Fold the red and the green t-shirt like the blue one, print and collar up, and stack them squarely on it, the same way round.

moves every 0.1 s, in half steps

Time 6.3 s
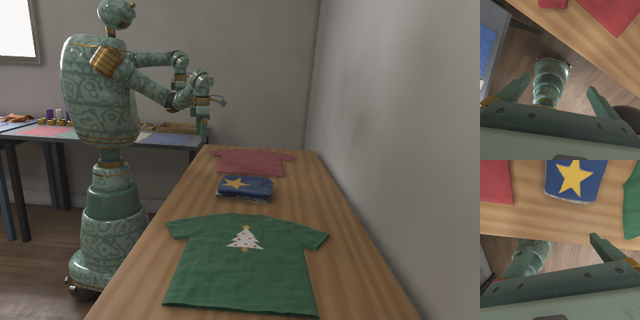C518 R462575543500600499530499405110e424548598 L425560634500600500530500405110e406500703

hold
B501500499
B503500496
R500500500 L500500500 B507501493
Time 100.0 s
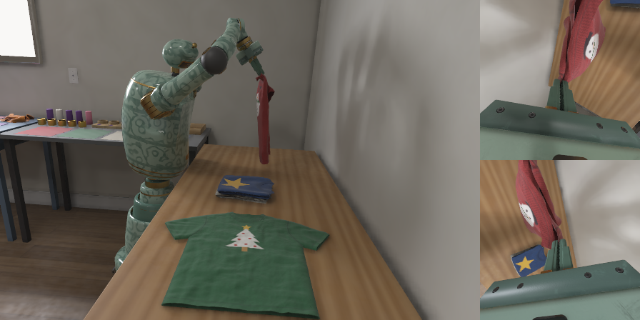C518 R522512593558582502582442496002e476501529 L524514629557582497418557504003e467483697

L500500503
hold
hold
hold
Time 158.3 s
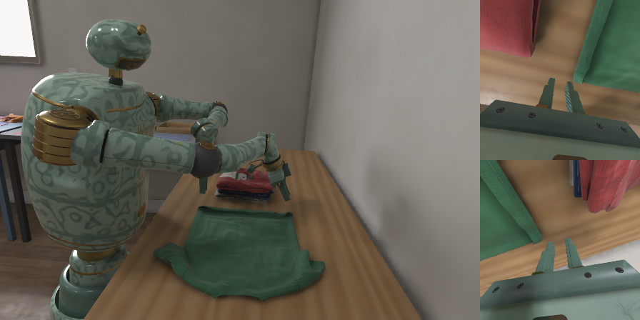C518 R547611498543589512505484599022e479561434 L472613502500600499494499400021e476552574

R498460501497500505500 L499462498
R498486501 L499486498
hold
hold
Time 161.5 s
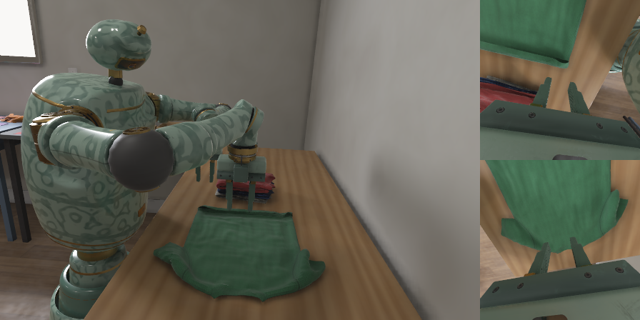C518 R504587417501600500600499496039e466537355 L474601493500600500400500505033e482553565

L501500502500502500500
L500500503
hold
hold
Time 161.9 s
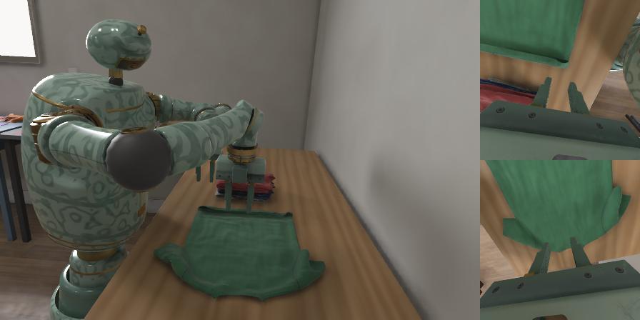C518 R504587416500600500600500495039e466537355 L474601493500600500400500506033e482553565

hold
hold
L528510487500500500519
L558520473500500500538
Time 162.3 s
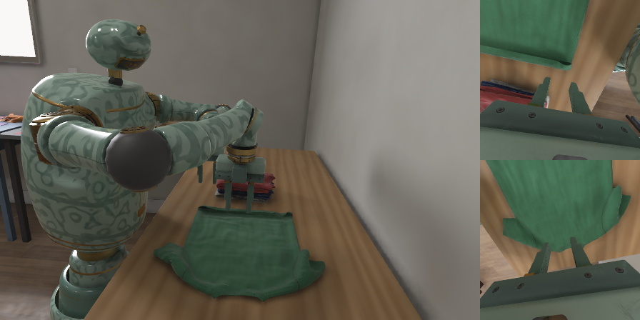C518 R503587416500600500600500495039e466537355 L478603491500600500400500506053e482554564

L570524468e508534472
L571524470499500498522
L568524470
L570524468499500498519
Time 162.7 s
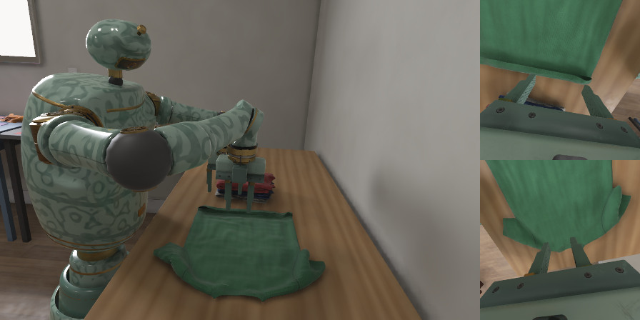C518 R503587416500600500600500495039e466537355 L493608485499600500400499506104e484561557

L570524468
L567526471
L546530480
L522538489
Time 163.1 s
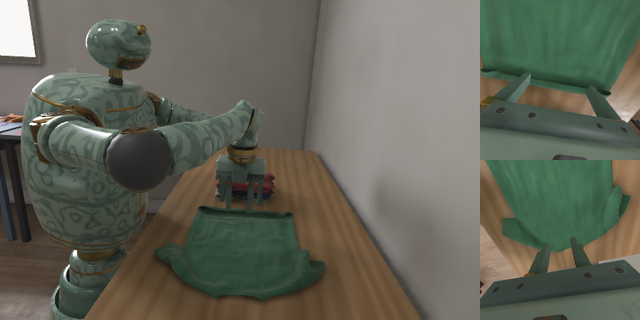C518 R504587416500600500600500495039e466537355 L505615480499600500400499506110e486565550

L513540494e491538489
L512540495
L511540494
L510536497
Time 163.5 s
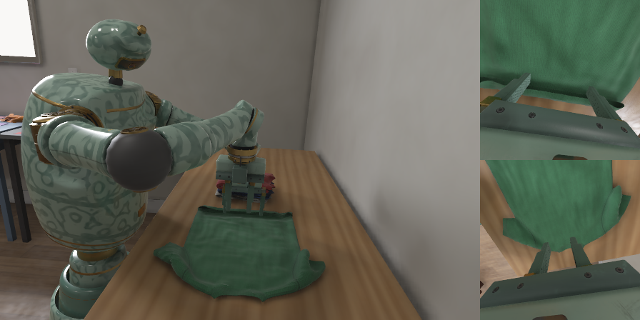C518 R504587416500600500600500495039e466537355 L508624479500600500400500506110e484573547

L506524511
L503510526
L500502531
L500500528
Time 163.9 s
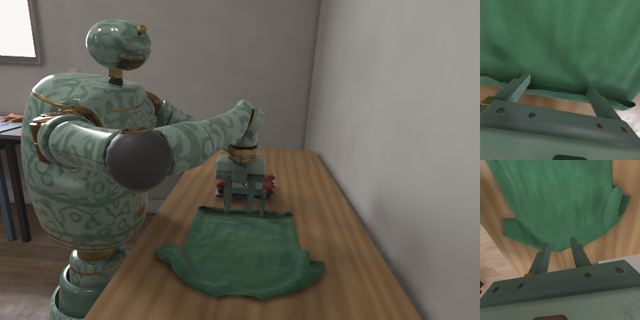C518 R504587416500600500600500495039e466537355 L509626484500600500400500506110e482575551

L501500523
L501498523
L500498526
L500498526
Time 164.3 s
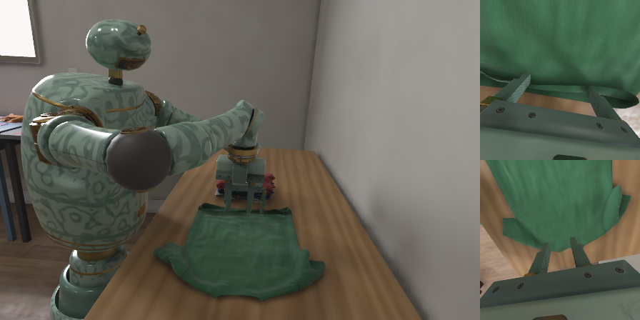C518 R504587416500600500600500495039e466537355 L509626489500600500400500506110e480575555

L501498523
L502498524
L502500524
L499500524
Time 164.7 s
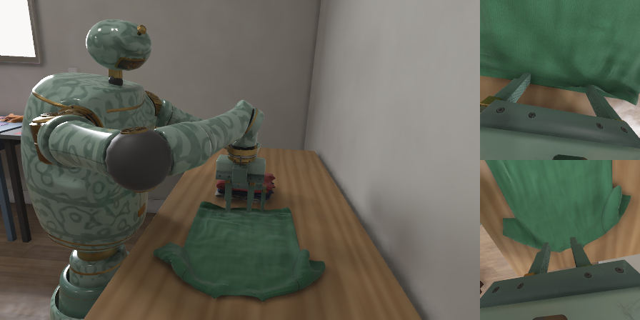C518 R504587416500600500600500495039e466537355 L509626495500600500400500506110e479574560

L499494521
L500488518
L500486518
L498484517500500500493
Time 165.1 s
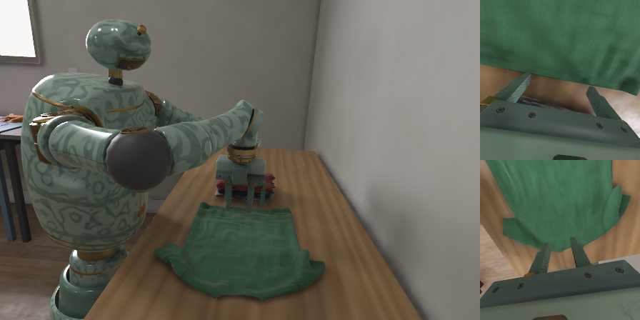C518 R504587416500600500600500495039e466537355 L509624499500600500400500506109e477573563

L495472509
L490458500500500500493
L487450500e508474504
L486450499500500500492
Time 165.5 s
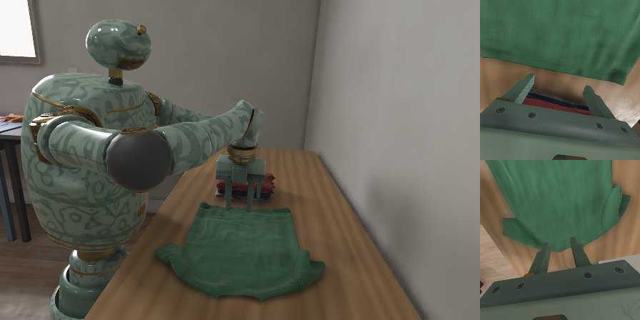C518 R504587416500600500600500495039e466537355 L507615499500600500400500506087e478568566

L487450497
L487454497
L492472499501500502500
hold
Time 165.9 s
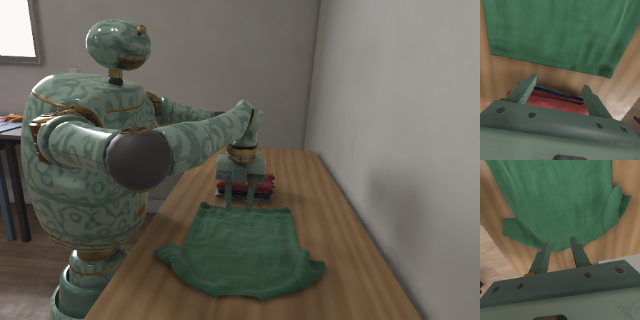C518 R503587416500600500600500495039e466537355 L506607499500600500400500505087e480562566

L500498500
hold
R494500499 L496500498500500500493
R474512506497500500500 L480504498
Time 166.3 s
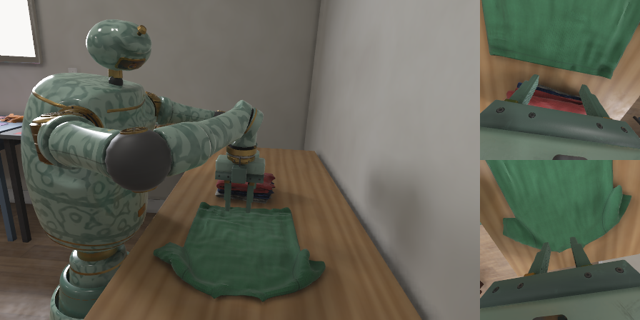C518 R503587416500600500600500495039e466537355 L505607499500600500400500505080e480561566

R452526511496500501500 L465508498500500500492
R442532514496500501500 L458510496
R439534514496500501500 L458512496500500500493
R440534513494500499500 L458512496
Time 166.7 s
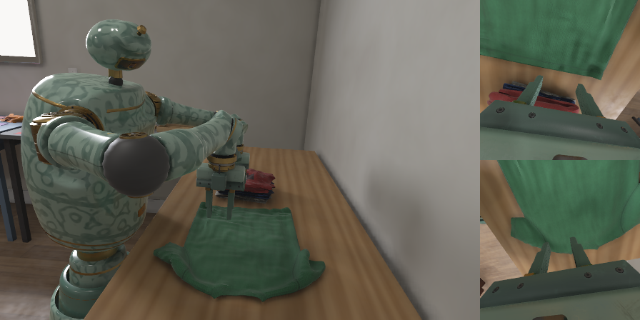C518 R490595419500600496600500495039e466539354 L496610498500600500400500505065e479562568

R440534513493500501503 L458510496500500500492
R440532515494500502500 L458510496
R440532515496500501500 L458510496500500500492e496514501
R440532513496500501500 L458510496
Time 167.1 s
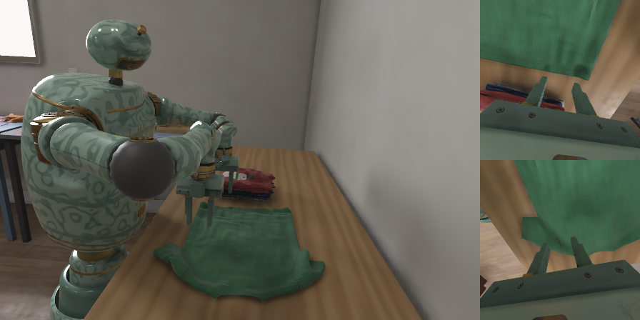C518 R478602422500600492600500495042e467541355 L487612497500600500400500505049e478564568

R440532513494500502500 L458512496501500502493
R440532513494500502500 L458512496
R442534514496500501500 L455510496498500501492
R442534514496500501500 L457510494
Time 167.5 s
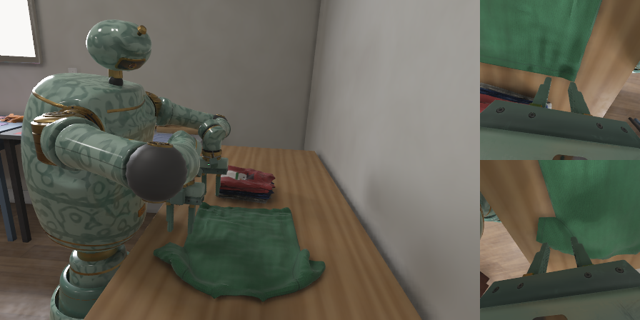C518 R465610425499599488600500495042e471544360 L478615496500600500400500505034e477566568

R446530513496500501500 L461510496
R468518508496500501500 L476506499
hold
R498500501
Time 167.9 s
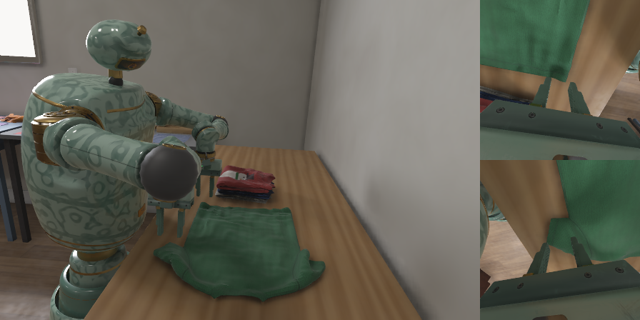C518 R459613427499599486600500495042e474546365 L474616495500600500400500505034e477567568

hold
hold
R500498500
R497506500500500500497e498514494 L499506498
R494518499 L499516498
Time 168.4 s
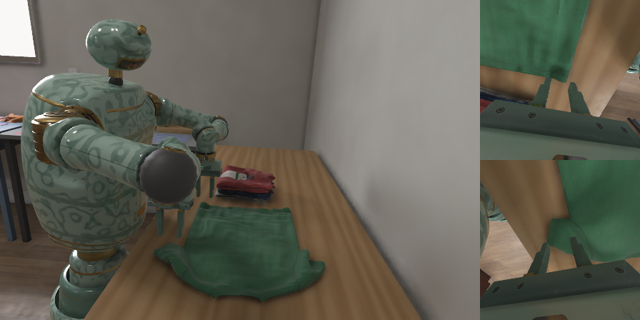C518 R459614427499599486600501495039e474547365 L474617495500600500400500505034e477567568

R490528498500500500496 L500526497
R487534497 L502532499
R486534499 L502532499
R487530497 L502528499
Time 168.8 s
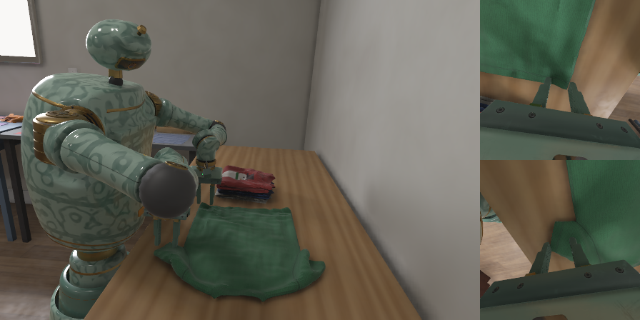C518 R456621426499599486600501495037e474553365 L474624495499600500400500506034e475572568

R490524498 L500522500
R493516498 L500516500e493518498
R497510500 L500510500e493516498
R500508500502500499497 L500508500
